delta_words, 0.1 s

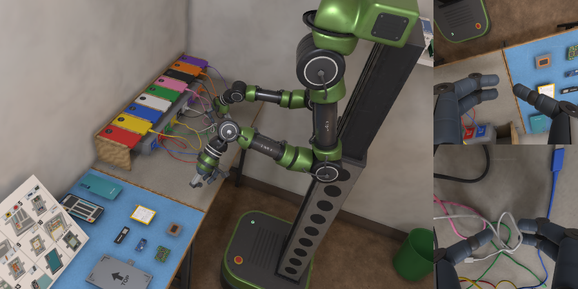R 96 1042 1268, -6 100 -5, 89 3 -46, 33, tips 0 -26 129, 12 25 131, -12 25 131. L 34 901 758, -7 100 2, -67 -3 -74, 18, tips 0 18 129, 12 -17 131, -12 -17 131. Base. Camera 1063, 6 68 73, 100 -9 0

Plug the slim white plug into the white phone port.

R up 15 open 2t500499500i500501500m500501500 L right 0 close 1t500500500i500501500m500500500 B500500500
